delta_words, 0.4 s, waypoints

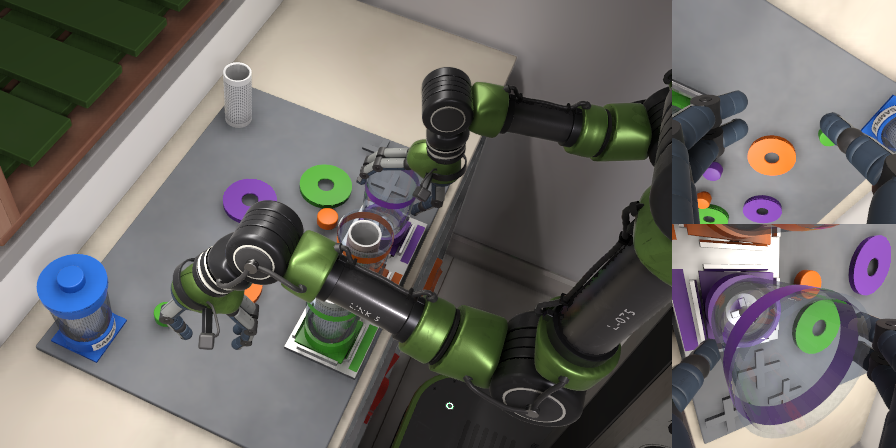R 179 983 806, -47 87 15, -84 -49 24, 93, tips 0 -55 145, 12 55 146, -12 55 146. L -90 939 502, 0 100 0, -100 0 1, 54, tips 0 36 145, 12 -35 147, -12 -35 147. Base. Camera 1918, 7 80 60, 100 -9 0

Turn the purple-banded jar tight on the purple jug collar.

R left 3 down 2 near 2 cw 50 tipleft 1 close 15t500532497i500479501m500479501 L left 1 open 1t500500500i500500500m500500500 B500500500
